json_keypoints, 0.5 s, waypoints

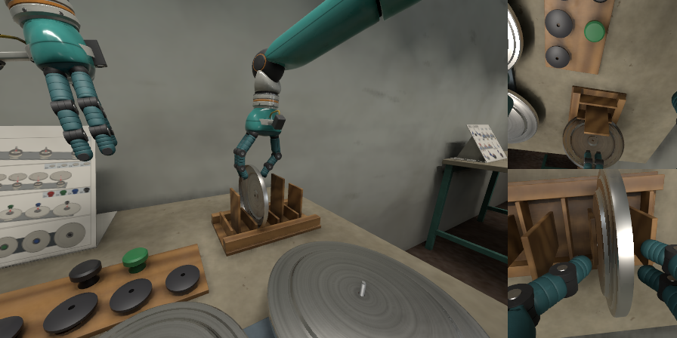R 585 -229 149, -1 7 -100, 0 100 7, 38, tips 0 -9 145, 12 46 147, -12 46 147. L 541 59 235, 1 -20 -98, 99 13 -1, 126, tips 0 75 145, 12 -74 147, -12 -74 147. Base. Head -24 14. Camera 193 -38 261, 89 -39 -24, -40 -92 0
{"right": {"points": [586.0, -237.9, 268.3, 585.2, -258.4, 146.6, 585.3, -200.4, 150.7], "thumb": [0.0, -9.3, 145.5], "index": [11.5, 46.2, 146.9], "middle": [-11.5, 45.6, 147.1]}, "left": {"points": [539.7, 83.0, 352.7, 613.7, 68.5, 234.2, 468.9, 49.3, 236.1], "thumb": [0.0, 74.9, 145.4], "index": [11.5, -73.7, 146.9], "middle": [-11.5, -74.2, 146.7]}, "base": [0.0, 0.0, 0.000], "head": [-0.415, 0.241]}

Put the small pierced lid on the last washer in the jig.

{"right": {"points": [585.7, -238.2, 268.2, 585.2, -239.7, 147.8, 585.2, -219.8, 149.2], "thumb": [0.0, 14.7, 129.5], "index": [11.5, 30.7, 148.0], "middle": [-11.5, 29.5, 148.1]}, "left": {"points": [539.8, 83.2, 352.6, 613.8, 68.7, 234.0, 469.0, 49.4, 236.0], "thumb": [0.0, 75.4, 145.5], "index": [11.5, -73.6, 147.0], "middle": [-11.5, -73.9, 146.4]}, "base": [0.0, 0.1, 0.000], "head": [-0.414, 0.241]}
